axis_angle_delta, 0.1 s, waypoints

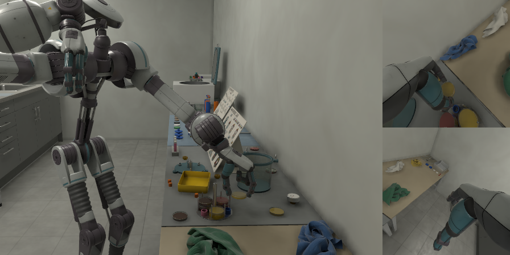R 460 -386 1298, -1 1 -100, 75 -67 -1, 119, tips 21 -14 152, 30 130 154, 6 130 155. L 819 8 903, 3 -1 -100, -90 -44 -2, 32, tips 22 -22 153, 22 -93 154, 9 -56 79. Base. Camera 1354 -996 1417, -58 78 -24, 80 60 1

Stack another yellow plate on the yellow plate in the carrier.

right position: 0.0 0.0 0.0; rotation: 0.14 -0.23 0.96 0.1; thumb: 0.0 0.0 0.0; index: 0.0 0.0 0.0; middle: 0.0 0.0 0.0
left position: -4.7 -4.5 -0.2; rotation: 0.08 0.06 1.00 11.2; gripper: 1.7; thumb: 0.1 -1.1 -0.2; index: 0.1 1.1 -0.2; middle: 0.0 0.0 0.0
base: 0.0 0.0 0.0
